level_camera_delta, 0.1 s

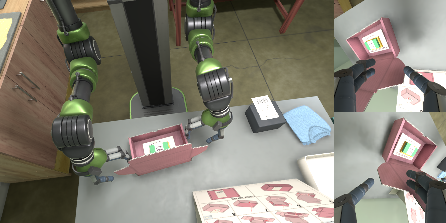R -193 632 117, 44 90 0, 67 -33 67, 70, tips 0 -44 145, 12 43 146, -12 43 147. L 83 634 222, -37 91 -21, 92 32 -22, 61, tips 0 38 145, 12 -40 147, -12 -40 147. Base. Camera 819, -4 89 46, 100 5 0

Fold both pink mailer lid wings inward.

R523500506500500500501t500500500i500500500m500500500 L493496464498503501509t500506500i500497500m500497500 B500500500
